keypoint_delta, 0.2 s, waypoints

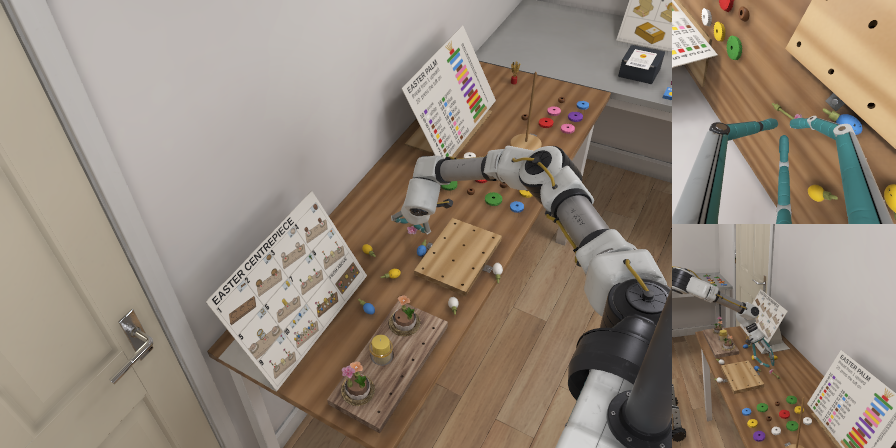R 89 1326 1322, -5 82 57, -43 50 -76, 22, tips 0 -18 199, 15 9 200, -15 9 199. Base. Camera 1388, -7 70 71, 100 10 0

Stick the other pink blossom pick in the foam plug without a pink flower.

R510517518497496506497502497t500500500i500500500m500500500 B500500500
